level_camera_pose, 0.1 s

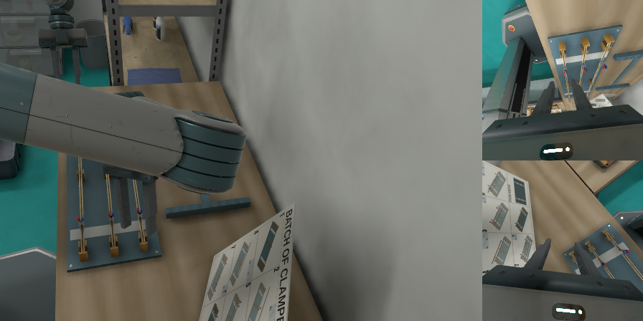R -125 767 563, 13 89 -44, -85 32 41, 60. L -410 764 1038, 18 76 -62, 96 0 28, 40. Base. Camera 917, 9 69 72, 99 -14 0
R469692391513589456415532541060 L398691510518576438596500528040 B500500500

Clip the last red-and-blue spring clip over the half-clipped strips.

R469692391512589456415532542060
